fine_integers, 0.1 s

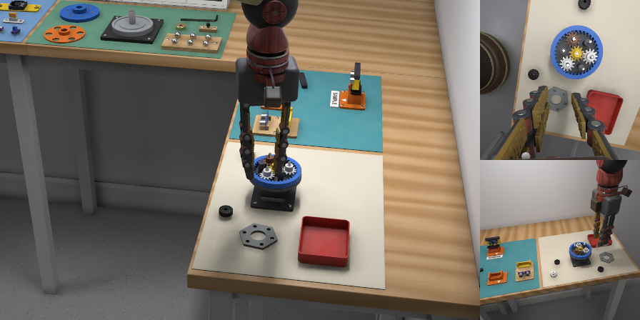R 698 160 124, 0 1 -100, 98 22 0, 35. Camera 754 -922 849, -7 83 -56, 99 10 2
69825,16034,12410,-19655,-24477,-92,3460

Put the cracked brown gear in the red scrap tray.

70122,21190,12345,-20175,-24028,1,1731
